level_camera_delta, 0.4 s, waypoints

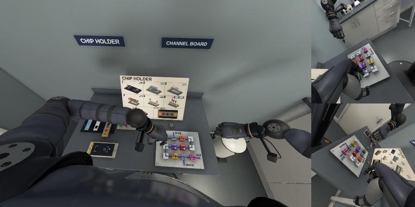R 350 576 197, 1 97 26, -100 0 6, 47, tips 15 4 124, 15 89 125, 7 44 74, -10 40 66, -22 39 59. L 5 568 151, -14 98 -14, -99 -14 -1, 22, tips 15 -20 124, 15 -71 125, 6 -43 74, -10 -40 66, -21 -39 59. Base. Head 12 54. Camera 698, 0 81 58, 100 0 0

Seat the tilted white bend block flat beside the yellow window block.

R500500500500500500499t500500500i500500500m500500500r500500500l500500499 L549538465493512492502t500499500i500497500m500500501r500499500l500500501 E500499
